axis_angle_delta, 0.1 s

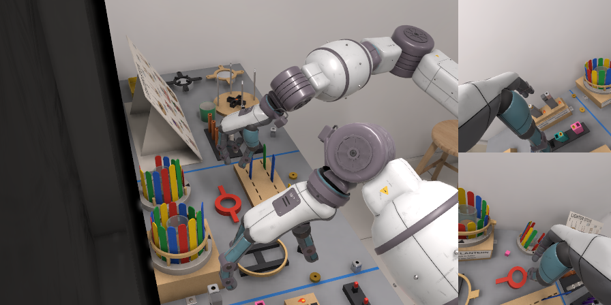R 778 -532 167, 10 4 -99, 83 -55 6, 7, tips 22 39 153, 23 78 155, 9 54 93. L 858 -54 331, 0 0 -100, -100 0 0, 119, tips 22 14 152, 30 -130 154, 6 -130 154. Base. Camera 1068 451 975, -21 -77 -61, -96 27 -1

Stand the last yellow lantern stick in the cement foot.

right position: -5.1 2.3 -0.8; rotation: 0.28 0.00 0.96 9.1; thumb: 0.0 0.0 0.0; index: 0.0 0.0 0.0; middle: 0.0 0.0 0.0
left position: 0.0 0.0 0.0; rotation: 0.71 -0.69 0.16 0.1
base: 0.0 0.0 0.0
